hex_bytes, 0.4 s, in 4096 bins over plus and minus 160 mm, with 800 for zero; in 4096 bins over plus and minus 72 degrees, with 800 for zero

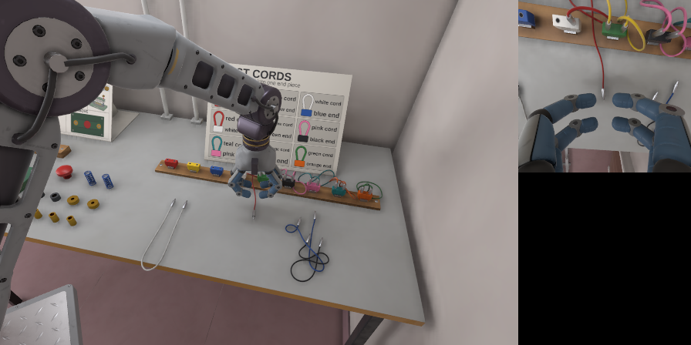R 9 543 522, 2 100 -4, 100 -2 -6, 20, tips 18 -18 131, 18 18 130, -18 17 130, -18 -17 131. Camera 622, 2 67 74, 100 -3 0

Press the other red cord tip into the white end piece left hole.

8967EFAC58257D4809D78800800800800800800800800800800800800
